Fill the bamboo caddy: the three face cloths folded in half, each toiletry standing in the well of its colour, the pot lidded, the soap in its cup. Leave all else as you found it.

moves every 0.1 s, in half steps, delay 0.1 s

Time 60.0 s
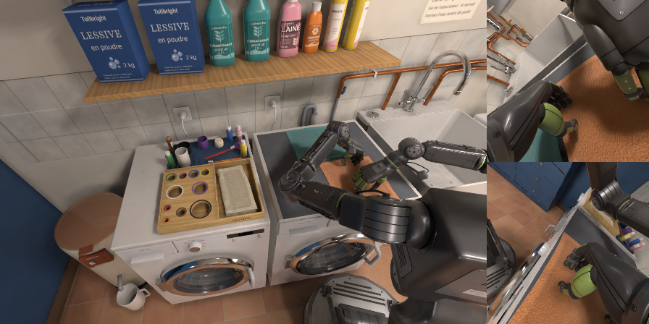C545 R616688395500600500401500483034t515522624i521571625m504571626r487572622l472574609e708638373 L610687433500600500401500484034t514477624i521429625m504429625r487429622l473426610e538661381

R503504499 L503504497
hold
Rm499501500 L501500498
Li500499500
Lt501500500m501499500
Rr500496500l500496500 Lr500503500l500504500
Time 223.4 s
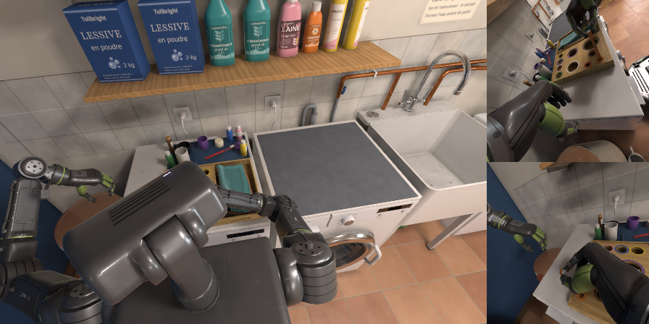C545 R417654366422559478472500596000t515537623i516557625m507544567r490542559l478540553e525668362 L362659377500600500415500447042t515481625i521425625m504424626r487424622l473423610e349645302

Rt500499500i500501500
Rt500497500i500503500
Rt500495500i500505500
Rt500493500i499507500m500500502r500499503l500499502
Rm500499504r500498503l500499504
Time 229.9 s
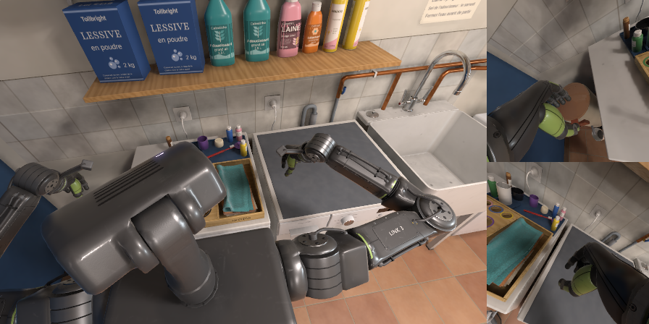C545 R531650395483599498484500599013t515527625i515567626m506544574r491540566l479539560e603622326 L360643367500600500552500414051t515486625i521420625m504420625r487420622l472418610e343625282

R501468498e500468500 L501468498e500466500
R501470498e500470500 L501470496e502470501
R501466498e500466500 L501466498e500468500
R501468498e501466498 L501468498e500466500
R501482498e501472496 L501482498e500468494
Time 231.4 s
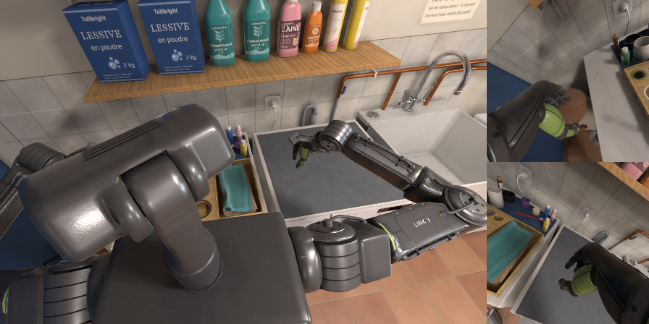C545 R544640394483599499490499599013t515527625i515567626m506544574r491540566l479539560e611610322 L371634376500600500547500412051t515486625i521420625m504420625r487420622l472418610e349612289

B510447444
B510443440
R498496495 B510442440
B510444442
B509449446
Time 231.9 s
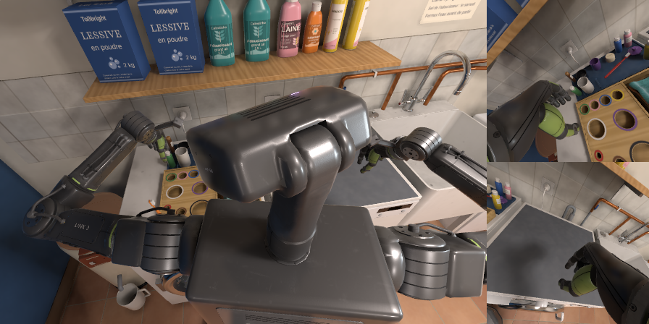C545 R604641384483598503514500599013t515527625i515567626m506544574r491540566l479539560e652609296 L432633408499600500524500403051t515486625i521420625m504420625r487420622l472418610e390611330

B508456453
B507466464
B505477475
B502489488
L490502498499500497500
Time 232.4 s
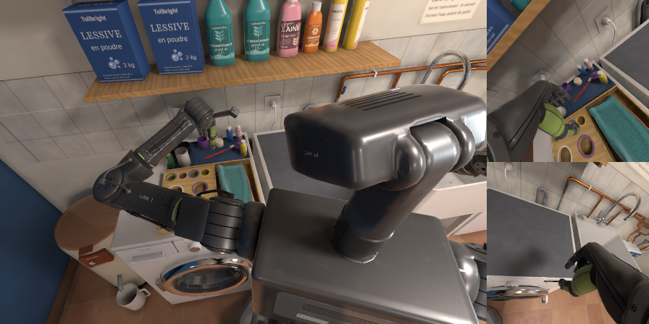C545 R633641372483598505526500597013t515527625i515567626m506544574r491540566l479539560e669610280 L465633418499600500512500401051t515486625i521420625m504420625r487420622l472418610e413611345

hold
hold
hold
hold
hold
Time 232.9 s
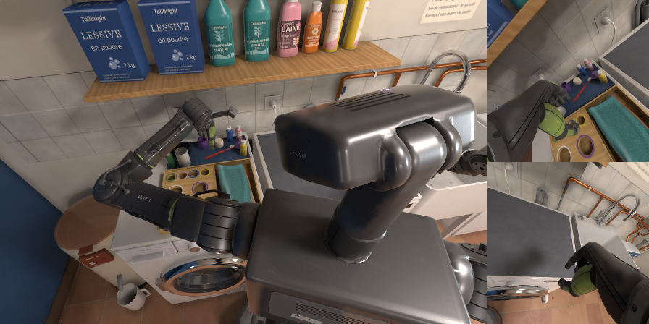C545 R631640373483599505526500597013t515527625i515567626m506544574r491540566l479539560e668610280 L464633418500600500512500401051t515486625i521420625m504420625r487420622l472418610e413612346

hold
hold
hold
hold
Lt500502500i500497501m500499501
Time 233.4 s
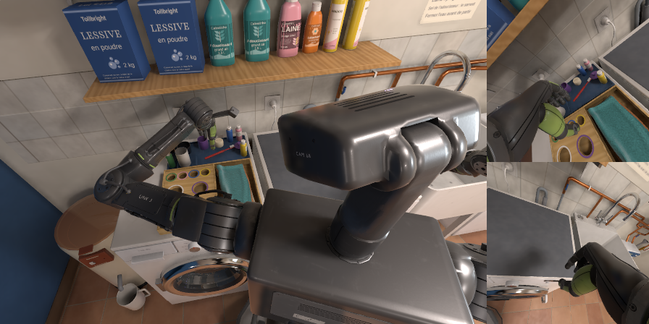C545 R631640373483599505526500597013t515527625i515567626m506544574r491540566l479539560e669610280 L464633418500600500512500401051t515486625i521420625m504420625r487420622l472418610e413612346

Lt500508500i501490501m501494501r500509497l501503500
Lt500517500i501485501m501485501r501530483l503522496
Lt500522499i502480499m502479500r502538463l507541478
Lt500519498m502480499r503528451l505538460
Li501490498r502511463l503519456
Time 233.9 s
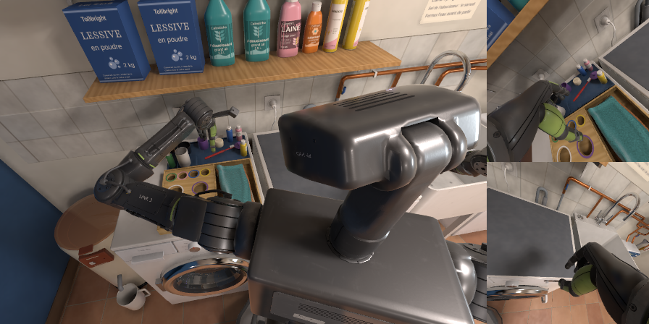C545 R632640373483598505526500597013t515527625i515567626m506544574r491540566l479539560e669610280 L464633418500600500512500401095t515508624i523398625m505399626r489459585l478458589e413612346

Ll501504474
Lr500500495l500500489
Lt500499500i500499500m500501500r500500498l501500498
L494502500m500501500l500500498
L483506505500498500500t500498501i500501500m500503500
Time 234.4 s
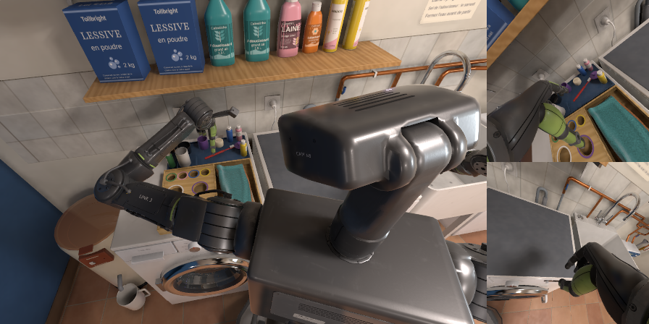C545 R632640373483598505526500597013t515527625i515567626m506544574r491540566l479539560e669610280 L463633418500600500512500401096t515511623i523395625m506395625r490460567l479461561e412611345

L469514510m500502500
L458520517500498500500t500496501i500503501m500503500l500500499
L446526521500496500500t500493502i500503501r500500499
L440530525502494501500t500497500i500502500r499500500
L439532529502494501500t500494501i500503500m500503500
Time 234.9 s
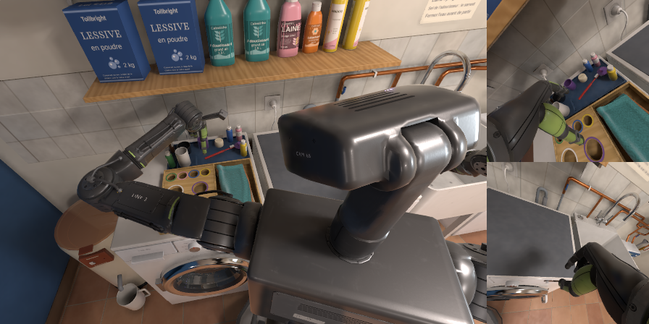C545 R631640373483598505526500597013t515527625i515567626m506544574r491540566l479539560e669610280 L453639423500600499515499401093t515506625i523399626m506398625r490460566l478461560e410604340

L440534530500494500500t500501500i501500500m500502500
L442536530500494500500t500497500i500504500m500505500
L444536533502496501500t500494501i500504501r501500499l501499499
L441536534502496501500t500501499i500501500m500502500r501500500l501500500
L440534538500494500500t500497500i500502500m500503500
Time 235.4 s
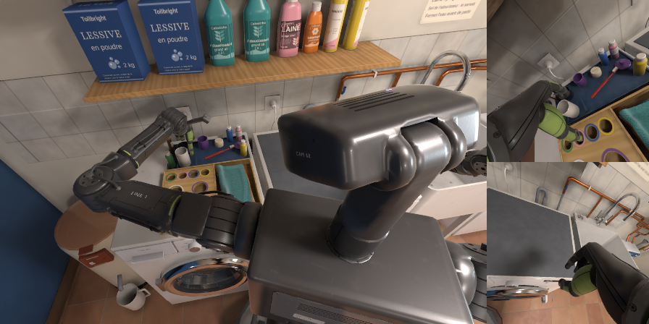C545 R631640373483598505526500597013t515527625i515567626m506544574r491540566l479539560e669610280 L435650434500600500520500402083t515501625i524403626m506403625r490460566l479461559e409604339

L441532540t500489501i500506500m500508500r500500498l500500498
L445536540501496503500t500498499i500503499m500503500r499500500l500499500
L454542534501496503500t500496500i500501500m500503500r500500499l500500499
L466548524502496501500t500505499m500498500r500500501l500500501
L481550512r500500501
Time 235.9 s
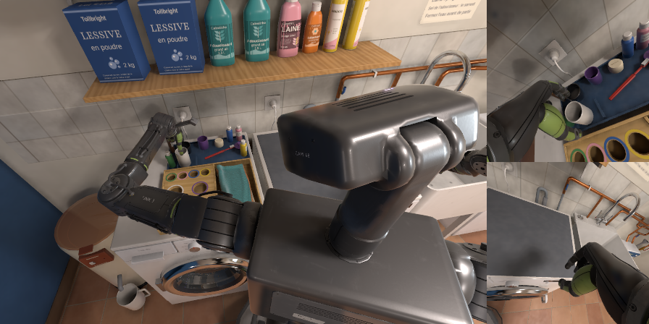C545 R631640373483599505526500597013t515527625i515567626m506544574r491540566l479539560e669610280 L420662444501600500524499403075t515497625i524406626m506408625r490460565l479461559e414618345

L492552504
L498546499
L501534498
L501516498
L501504496
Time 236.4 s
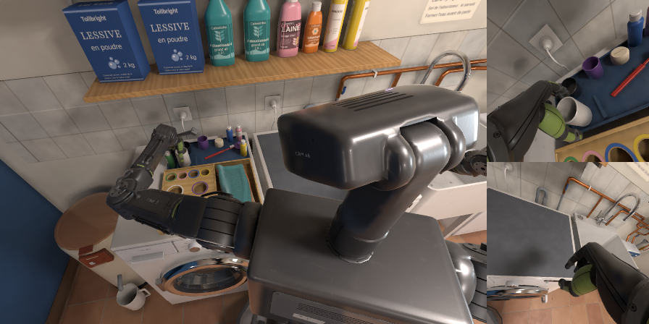C545 R631640373483599505526500597013t515527625i515567626m506544574r491540566l479539560e669610280 L419673445500600500524500403078t515499625i524406626m506407625r490460566l479461559e416623346

hold
L501496498
Lt500499499m500503500
L503496499t500497499i500503499m500505500
L504496501t500494500i500505499m500507500
L504496501t500487500i500510499m500512500
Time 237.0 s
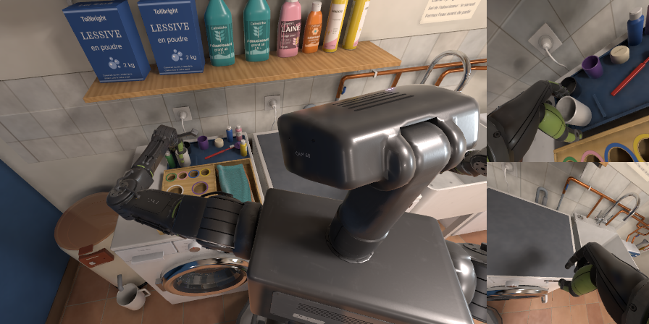C545 R631640373483599505526500597013t515527625i515567626m506544574r491540566l479539560e669610280 L419673445500600500524500403073t515497624i523408625m506410625r490460566l479461559e416623346

L503496499t500486500i500513500m500512500
Lt500489500i500513500m500511500
Lt500498500i500502500m500501500
Lt501490499i500502500m500504499r500499498l500500498
Lt501481498i499505500m500507498r500500497l501500497
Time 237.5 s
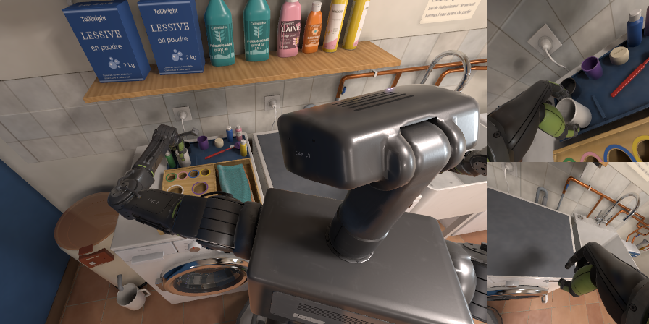C545 R631640373483599505526500597013t515527625i515567626m506544574r491540566l479539560e669610280 L420672445500600500524500403052t515487624i524420625m506420626r490460566l479461559e416623346

Lt501480497i499508500m500509498
Lt501479496i499512499m500513497r500500497l501499497
Lt501479496i499513498m500514497r500500497
Ll500500498
Lr500500497l500500498
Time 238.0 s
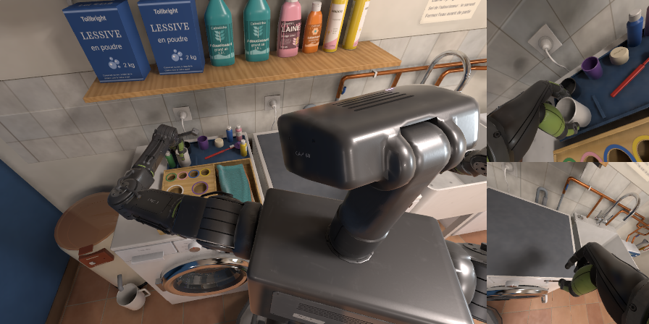C545 R631640373483599505526500597013t515527625i515567626m506544574r491540566l479539560e669610280 L420672445500600500524500403048t515485624i524422625m506421625r490460561l479460555e416623346

hold
Lt501478496i499511499r500499497l500499498
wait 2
Lr500499498l500499498
L501496496
hold
Lm500512497r499498499
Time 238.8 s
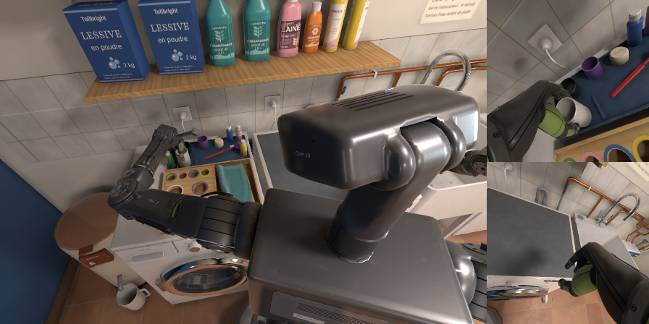C545 R631640373483599505526500597013t515527625i515567626m506544574r491540566l479539560e669610280 L420672445500600500524500403048t515485624i524422626m506421625r490458556l478459551e416623346

hold
L501494498
L501488498
L501480498
L501472498
L502464494
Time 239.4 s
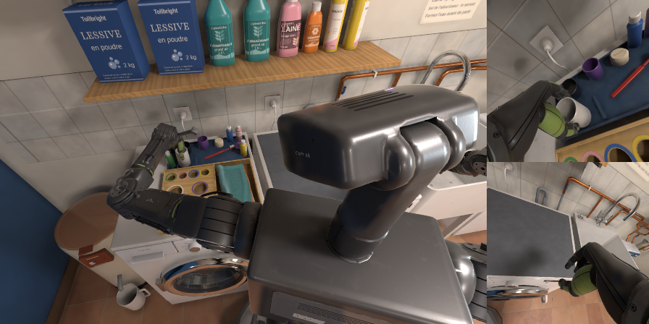C545 R631640373483599505526500597013t515527625i515567626m506544574r491540566l479539560e669610280 L420670445500600500524500403048t515485624i524422626m506421625r490457556l478458551e415622346

L501456485
L499456474
L499468461500498500500
L497484454
L496492452500498500500t500479496
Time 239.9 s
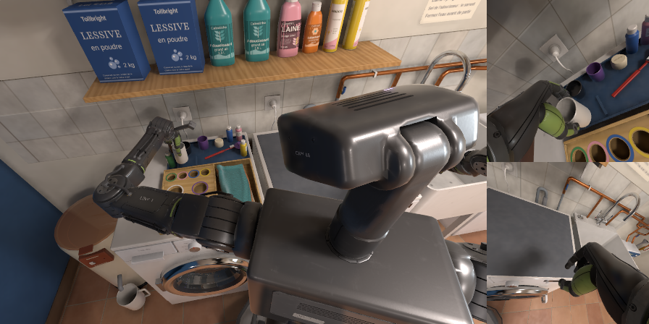C545 R631640373483599505526500597013t515527625i515567626m506544574r491540566l479539560e669610280 L420661439500600500525501403048t515485624i524422626m506421625r490457556l478458551e410608339

L499496451e492378476
L499496449500496500500e504392484
L498496446
L498498442499498497500
L496498441499498497500
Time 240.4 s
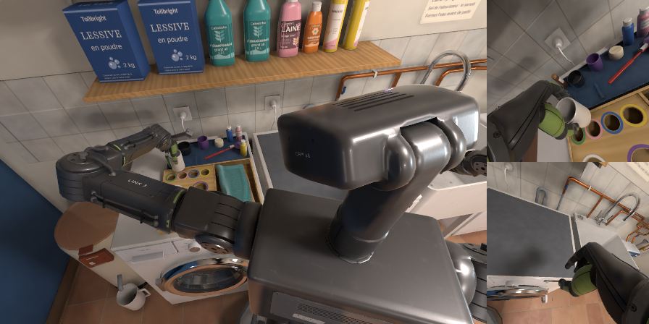C545 R631640373483599505526500597013t515527625i515567626m506544574r491540566l479539560e669610280 L420661427499600500527501404048t514485624i524422626m506421625r490457556l478458551e409584335

L497498444500496500500
L499500444
L500500447
L501502449
L503504450
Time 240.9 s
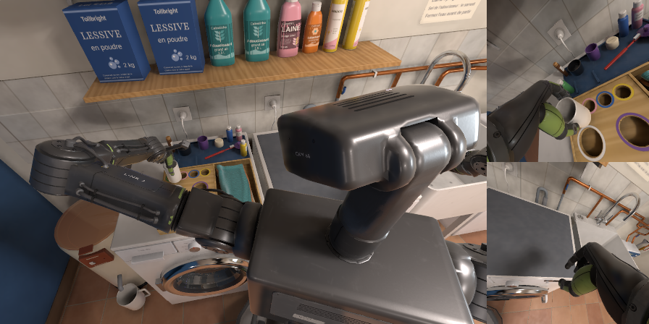C545 R631640373483599505526500597013t515527625i515567626m506544574r491540566l479539560e669610280 L418661411500600501530501404048t514485624i524422626m506421625r490457556l478458551e412569326

L502506452
L502506458
L502506465
L502504475
L502502484
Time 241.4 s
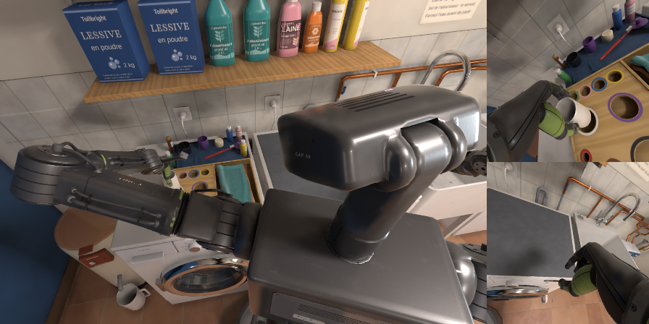C545 R631640373483598505526500597013t515527625i515567626m506544574r491540566l479539560e669610280 L418664399500600501530501405048t514485624i524422626m506421625r490457556l478458551e412567319

L501502492498500499500
hold
hold
Lt502479496i499510498
hold
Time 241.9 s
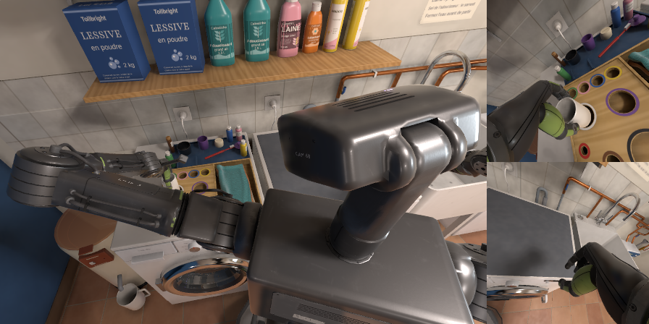C545 R631640373483599505526500597013t515527625i515567626m506544574r491540566l479539560e669610280 L418664398500600500530500405048t514485624i524422626m506421625r490457556l478458551e412567319

hold
L504500501t502478496
L508502503
L506506502
L504508501
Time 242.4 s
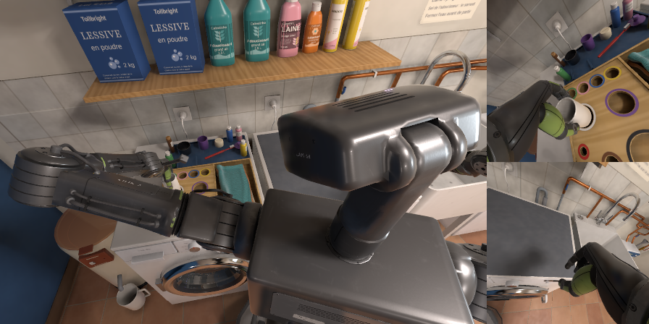C545 R631640373483599505526500597013t515527625i515567626m506544574r491540566l479539560e669610280 L419665399500600500530500405048t515485624i524422625m506421625r490457556l478458551e411568320

L502508501
L501508498
hold
L501500498
hold
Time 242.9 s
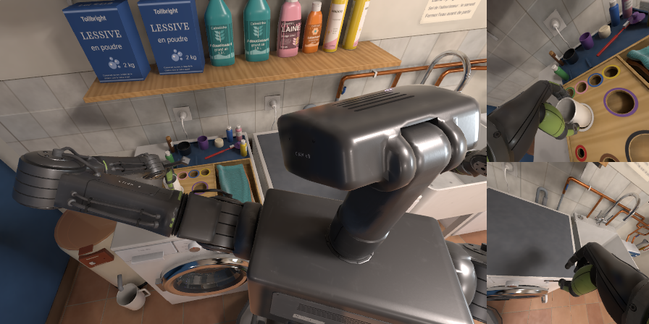C545 R631640373483599505526500597013t515527625i515567626m506544574r491540566l479539560e669610280 L419667399500600500530500405048t515485624i524422625m506421625r490457556l478458551e411570320

hold
L503504499
L503512499
L501514498
L501514498
L500512500
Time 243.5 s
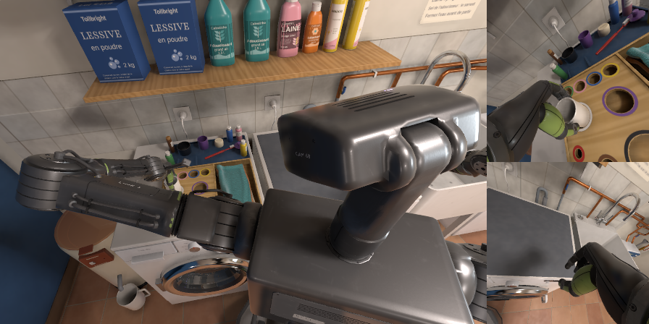C545 R631640373483599505526500597013t515527625i515567626m506544574r491540566l479539560e669610280 L420671399500600500530500405048t515485624i524422625m506421625r490457556l478458551e410573321

L500510500
L501506498
L501504498
hold
hold
